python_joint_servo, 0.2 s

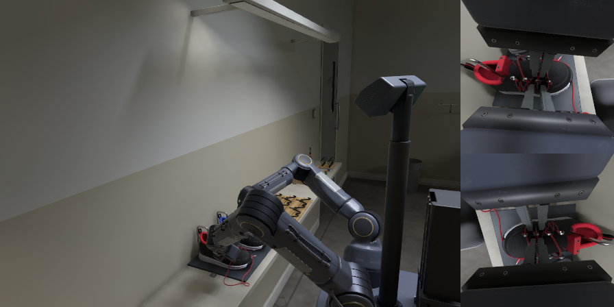R joints 5 54 58 94 -78 73 -15, 514 9 92, 34 4 -94, 94 0 34, 4. L joints 15 35 24 103 19 28 -113, 518 50 79, 25 -68 -69, -94 0 -34, 12. Torso joints 470. Base. Camera -27 975 719, 47 -85 -23, -88 -48 -4
right.servo_j([0.088, 0.945, 1.021, 1.636, -1.353, 1.273, -0.269])
right.gripper.move(0.004)
left.servo_j([0.265, 0.615, 0.428, 1.801, 0.331, 0.494, -1.971])
left.gripper.move(0.012)
torso.move(0.470)
base.move(0.000, 0.000, 0.000)

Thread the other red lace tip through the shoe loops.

right.servo_j([0.088, 0.952, 1.025, 1.636, -1.359, 1.276, -0.265])
right.gripper.move(0.000)
left.servo_j([0.264, 0.616, 0.427, 1.800, 0.331, 0.493, -1.971])
